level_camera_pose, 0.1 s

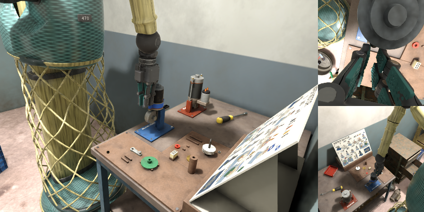R -32 329 721, 0 100 0, 75 0 -66, 14. Base. Camera 490, 3 43 90, 100 -6 0
R492582430500600500575500434014 B500500500

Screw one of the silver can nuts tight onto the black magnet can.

R493582433500600500576500434014 B500500499
